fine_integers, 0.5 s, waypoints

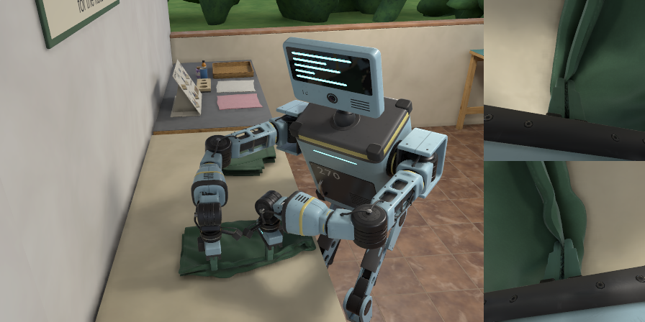R 616 -159 828, -3 -3 -100, 64 77 -4, 3. L 462 -53 828, -1 -3 -100, -47 -88 3, 2. Base. Camera 1332 661 1764, -65 -61 -46, -68 74 -3
61629,-15882,82776,-10559,-29419,521,253,46215,-5323,82803,30180,-7610,-116,245,0,0,0

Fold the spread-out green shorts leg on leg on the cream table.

62793,-15428,83217,-10481,-29030,2239,135,47489,-4643,83164,28792,-7524,-661,68,-7,-5,0
